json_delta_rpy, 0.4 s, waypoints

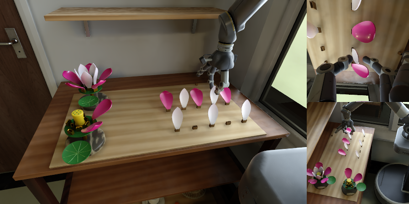R 641 -22 100, -2 0 -100, 100 8 -2, 28, tips 0 -27 175, 30 123 158, 0 24 177, -30 122 160. Camera -1 347 488, 81 -10 -57, -11 -99 2

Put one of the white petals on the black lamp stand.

{"arm": {"position": {"x": 0.0, "y": 0.1, "z": 0.3}, "rotation": {"roll": 0.0, "pitch": -0.1, "yaw": 0.0}, "grip": 0.17, "thumb": {"thumb_x": 0.0, "thumb_y": 2.4, "thumb_z": -0.4}, "index": {"index_x": 0.0, "index_y": 0.6, "index_z": -0.2}, "middle": {"middle_x": 0.0, "middle_y": -1.8, "middle_z": -0.4}, "ring": {"ring_x": 0.0, "ring_y": 1.5, "ring_z": -1.6}}}
